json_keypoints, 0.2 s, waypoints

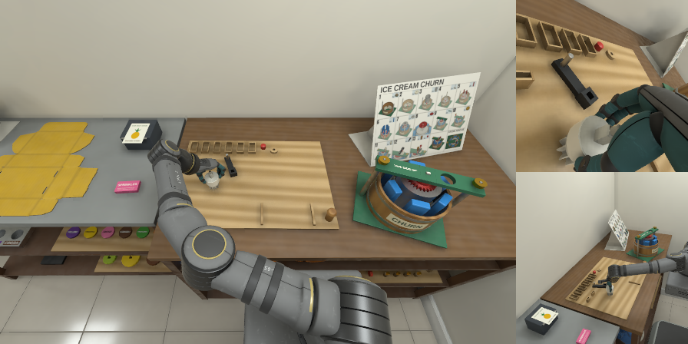R 481 317 914, 0 0 -100, 51 -86 0, 41, tips 13 13 105, 20 66 106, 5 66 105. Base. Head 0 52. Camera 15 160 1543, 61 0 -79, 0 -100 0
{"arm": {"points": [480.3, 317.4, 1034.0, 465.2, 343.6, 914.0, 495.8, 291.3, 914.0], "thumb": [12.6, 13.0, 104.6], "index": [20.2, 66.2, 105.6], "middle": [5.5, 66.2, 105.3]}, "base": [0.0, 0.0, 0.000], "head": [-0.001, 0.909]}

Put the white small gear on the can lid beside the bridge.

{"arm": {"points": [480.1, 317.2, 1044.5, 468.8, 337.2, 924.5, 491.9, 297.7, 924.5], "thumb": [13.8, 32.6, 101.3], "index": [19.0, 55.7, 104.2], "middle": [5.4, 56.6, 103.2]}, "head": [-0.003, 0.908]}
